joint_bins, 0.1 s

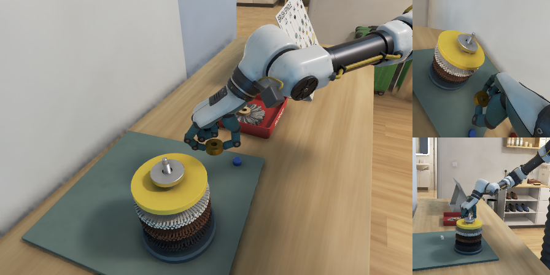R joints -10 50 99 34 -51 24, 419 -492 890, 0 0 -100, 98 -21 0, 20, tips 17 22 106, 17 70 108, 6 44 63, -10 41 57, -22 41 51. Torso joints 435. Base. Camera 513 -91 1250, -15 -77 -62, -97 24 -6

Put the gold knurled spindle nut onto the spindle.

136 132 127 144 124 109 12 128 128 128 128 128 128 128 128 128 128 128 128 128 128 128 128 128 128 128
